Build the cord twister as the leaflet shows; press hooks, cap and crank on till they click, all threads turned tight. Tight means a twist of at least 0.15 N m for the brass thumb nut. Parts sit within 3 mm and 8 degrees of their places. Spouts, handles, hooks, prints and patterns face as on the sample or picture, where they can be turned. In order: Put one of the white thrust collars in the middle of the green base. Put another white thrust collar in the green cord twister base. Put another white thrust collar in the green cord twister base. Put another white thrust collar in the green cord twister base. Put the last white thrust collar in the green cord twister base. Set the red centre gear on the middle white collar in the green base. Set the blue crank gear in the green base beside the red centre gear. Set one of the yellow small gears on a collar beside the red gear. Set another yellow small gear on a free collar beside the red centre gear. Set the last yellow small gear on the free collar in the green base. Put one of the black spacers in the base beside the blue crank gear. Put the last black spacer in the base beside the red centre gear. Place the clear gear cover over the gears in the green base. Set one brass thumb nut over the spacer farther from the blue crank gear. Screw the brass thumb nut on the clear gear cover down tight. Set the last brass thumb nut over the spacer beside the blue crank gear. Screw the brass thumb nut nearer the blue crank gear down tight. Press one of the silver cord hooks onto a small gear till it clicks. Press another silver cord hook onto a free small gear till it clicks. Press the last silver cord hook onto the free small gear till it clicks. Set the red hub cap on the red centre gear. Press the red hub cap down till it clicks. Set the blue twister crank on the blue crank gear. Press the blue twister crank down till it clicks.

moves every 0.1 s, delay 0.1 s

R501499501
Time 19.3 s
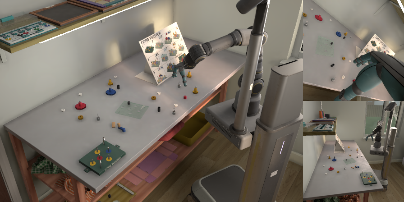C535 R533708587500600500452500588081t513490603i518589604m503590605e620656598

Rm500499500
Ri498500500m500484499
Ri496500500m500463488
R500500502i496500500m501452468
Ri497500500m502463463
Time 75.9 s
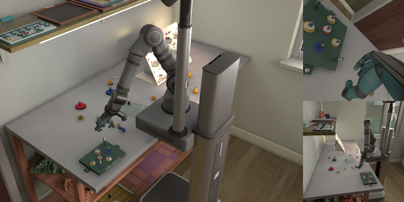C535 R443758561512592536406522475018t513518591i514561591m505537563e501644577

R520479553505522488500e525490498
R522479542500520488500e525491500
R523480530495518489500e525492501
R521481520490515491500e523493503
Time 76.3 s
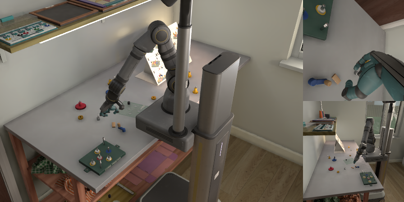C535 R449751579533587536406535500018t513518591i514561591m505537563e510641577

R518482511487513493500e522494504
R514483504486511495500e519495504
R510485499486508496500
R506488497487506498500
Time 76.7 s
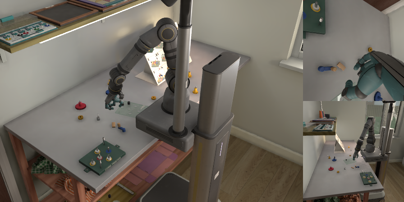C535 R456745581544588515410544508018t513518591i514561591m505537563e517639579

R503491497489504499500
R502493499
R501496500496501500500
hold
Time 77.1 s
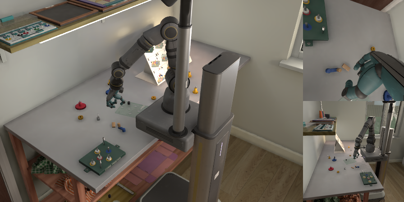C535 R457742580546589505411545507018t513518591i514561591m505537563e519638580

hold
hold
hold
R501501500500501499500
R504505500498501497500
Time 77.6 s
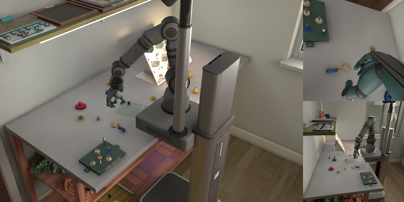C535 R457742580546589504411545507018t513518591i514561591m505537563e519638580

R508510500496502494500
R513516499493503492500
R517520498490504489500e481504495
R520524497487506488500e477506492
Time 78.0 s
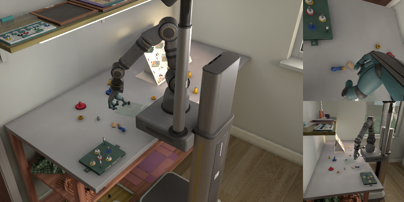C535 R461747579553585497415553506018t513518591i514561591m505537563e515639579

R521526497486507488500e473508489
R518526499485509490500e470510487
R514525502485510493500e468513485
R507524507486512498500e467515482
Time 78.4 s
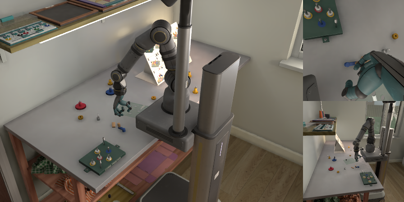C535 R468756578562574476424565503018t513518591i514561591m505537563e506642575

R499522513489513504500e468518479
R490519522494513510500e470520477
R482515531500512515500e473521474
R475510541506510520500e476523473
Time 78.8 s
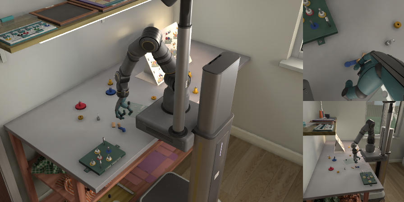C535 R465762583552577463420559509018t513518591i514561591m505537563e495649568

R470503549511508524500e480523473
R468495554516506525500e483523473
R468487556520504525500e487521475
R470480554522502524500e490519476
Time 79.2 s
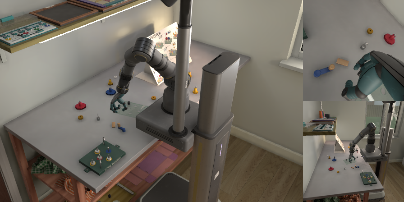C535 R453762602523594475407529524018t513518591i514561591m505537563e489656559

R473477549522500522500e493518479
R478476541519500518500e495515483
R483478532516500514500e497512487
R489484521511500509500e498508491
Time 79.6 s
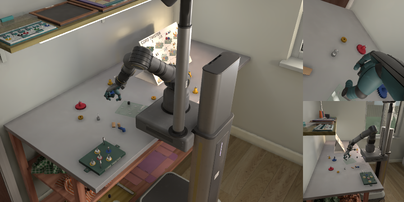C535 R445755615505600494404506528018t513518591i514561591m505537563e487662553

R494491512
R498497505503500502500
R500499502501500501500
hold
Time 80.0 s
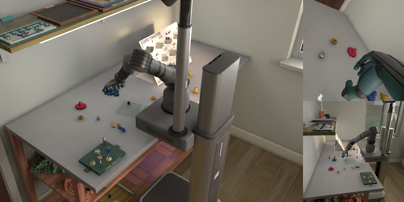C535 R444753618500600500404500528018t513518591i514561591m505537563e487663551

hold
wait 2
R500502510500502500500
R499504522500504500500
R498507539500508500500
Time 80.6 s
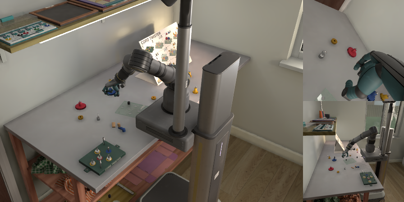C535 R444753620500600500404500528018t513518591i514561591m505537563e485663553

R498509553499510500500
R498511563500513500500
R498511567500513500500
R498511568500514500500e475525545
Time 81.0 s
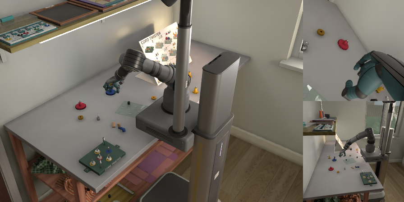C535 R442757639500600500409500541018t513518591i514561591m505537563e475669565

R498511568500514501500e479526546
R498512567500514501500e483528546
R498512567501514501500
R498512567501514500500
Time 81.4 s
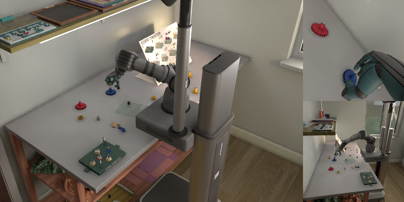C535 R441760659500600499416500554018t513518591i514561591m505537563e469678581

R498512568501514500500
R498512568500514500500
R498511568500514500500
R498511567501514500500e508533548
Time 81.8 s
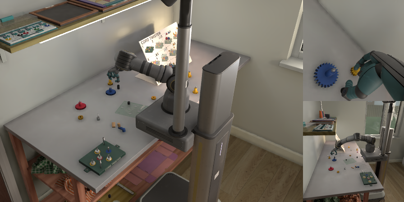C535 R440764682500600499425501567018t513518591i514561591m505537563e469687598

R498511567501513500500e513538550
R497512567501513501500
R497513564501513501500
R498513552501511501500
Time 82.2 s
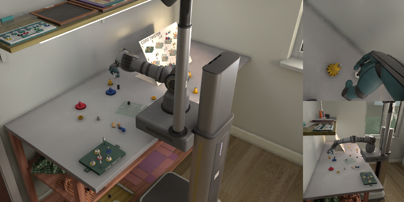C535 R439769707500600499438501579018t513518591i514561591m505537563e474700615

R498512537501508500500
R498509520
hold
hold
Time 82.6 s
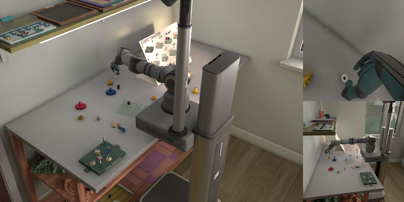C535 R439772716501600499444501583018t513518591i514561591m505537563e482707625

hold
hold
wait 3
R500499499
hold
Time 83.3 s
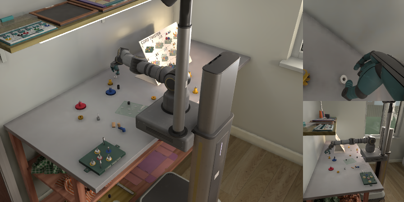C535 R439772716500600500444501583018t513518591i514561591m505537563e482707625

hold
hold
hold
R501505500
R501511500500500501500
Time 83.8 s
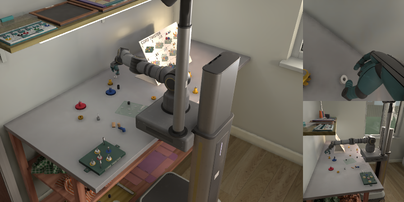C535 R439773716500600500444501583018t513518591i514561591m505537563e482707625

R501519500
R501522500
R501519501501501500500
R501514501
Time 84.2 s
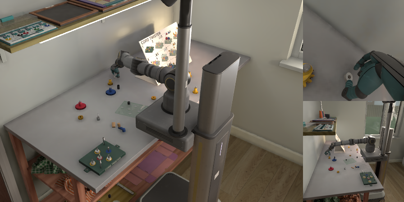C535 R439779716500600500444500583018t513518591i514561591m505537563e483711626

R500507500
R500503500
hold
R500500500
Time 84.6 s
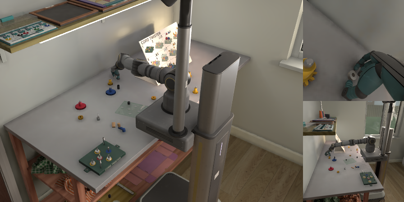C535 R439781716500600500445500583018t513518591i514561591m505537563e484712626

hold
hold
Rt501504500i501495500
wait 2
Rt500503500i500495501
hold
